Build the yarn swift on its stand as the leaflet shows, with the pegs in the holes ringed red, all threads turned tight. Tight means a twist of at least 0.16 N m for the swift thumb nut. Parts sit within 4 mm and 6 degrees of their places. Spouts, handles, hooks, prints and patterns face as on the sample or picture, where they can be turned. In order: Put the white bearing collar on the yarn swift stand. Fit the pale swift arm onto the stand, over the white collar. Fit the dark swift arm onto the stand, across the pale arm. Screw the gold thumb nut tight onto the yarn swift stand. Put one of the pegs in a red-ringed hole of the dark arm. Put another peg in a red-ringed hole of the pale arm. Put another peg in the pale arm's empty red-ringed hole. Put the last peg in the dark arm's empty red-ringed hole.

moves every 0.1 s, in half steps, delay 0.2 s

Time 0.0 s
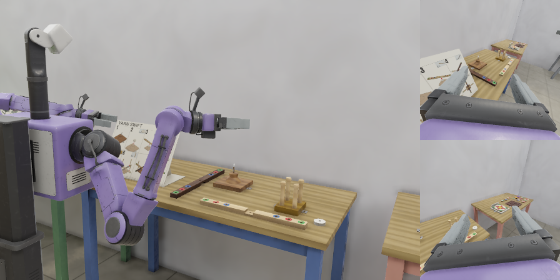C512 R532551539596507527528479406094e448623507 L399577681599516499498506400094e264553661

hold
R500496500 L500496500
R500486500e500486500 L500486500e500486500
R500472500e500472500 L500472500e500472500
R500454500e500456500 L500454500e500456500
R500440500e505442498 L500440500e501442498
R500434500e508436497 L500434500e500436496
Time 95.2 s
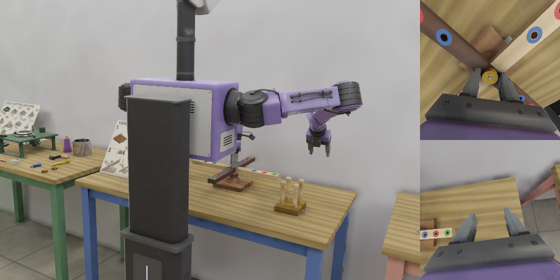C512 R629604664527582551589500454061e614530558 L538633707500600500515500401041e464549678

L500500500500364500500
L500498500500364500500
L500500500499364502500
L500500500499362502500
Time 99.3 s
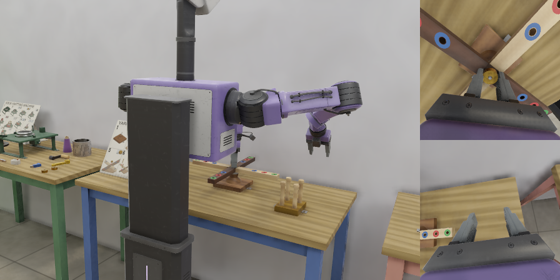C512 R629604665526582551589500454061e614530558 L537633707500600500499500400031e464549678

hold
L500500500500512500500
L500500500500520500500
L500500500500524500500
L500500500500522500500
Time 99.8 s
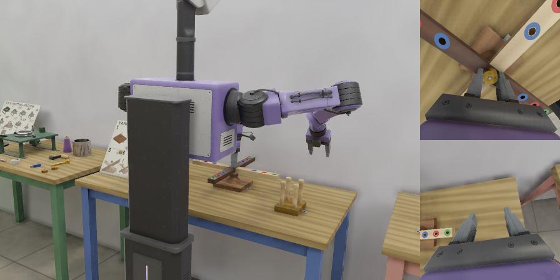C512 R629604664527582551589500454061e614530558 L537633707500600500497500400031e464549678

L500500500500516500500
L500500500500510500500
hold
L500500500500504500500
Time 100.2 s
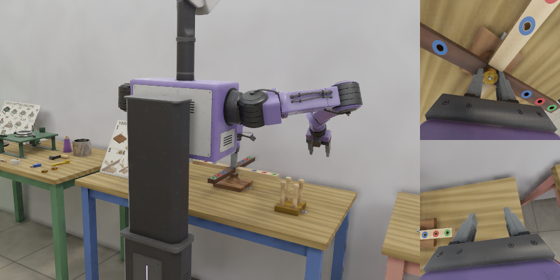C512 R629604664527582551589500454061e614530558 L538633707500600500485500401031e464548678

hold
hold
hold
L498500499500528500500
L498500499500552500500
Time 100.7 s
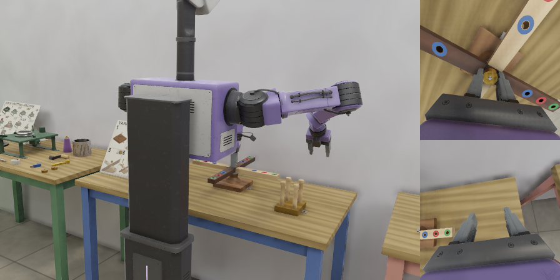C512 R629604664527582551589500454061e614530558 L538633707500600500484500401030e464549678

L498500499500562500500
L500500500500556500500
L501500498500542500500
L501500498500528500500
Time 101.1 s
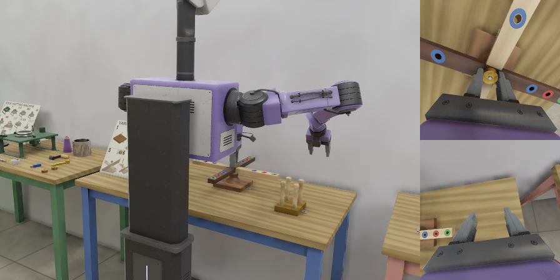C512 R629604664527582551589500454061e614530558 L537633707500600500465500406032e464548678

L501500498500518500500
hold
hold
hold
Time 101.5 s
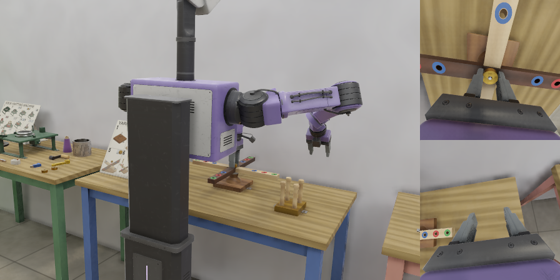C512 R629604665526582551589500454061e614530558 L538633707500600500448500415031e465548678

hold
L498500499500502500519
hold
hold
hold
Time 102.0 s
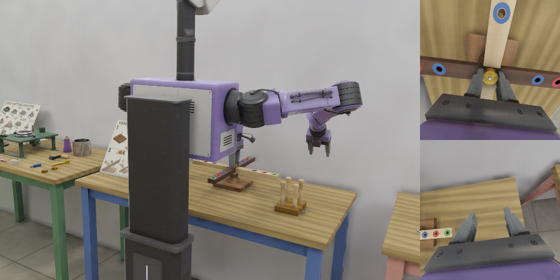C512 R629604664527582551589500454061e614530558 L538633707500600500447500415036e465548678

L500492500
L500482500
L500458500
L499432497498500499500
L497420490496494494500
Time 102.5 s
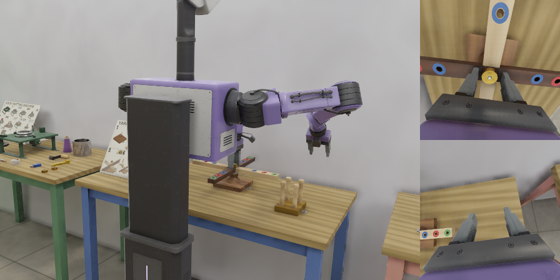C512 R629604664527582551589500454061e614530558 L538632707500600500446500416050e464548678

L492430477491484486500
L489452463487476478500
L487474456485472473500
L488486454485470468500
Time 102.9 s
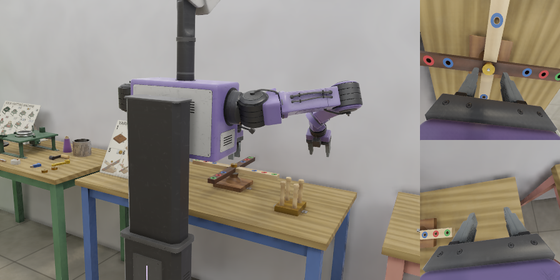C512 R629604664526582551589500454061e614530558 L537621706503600499448500414050e460541681

L488494454485470466500
L486498454487470467500
L486498454488470465500
L487496456490470466500
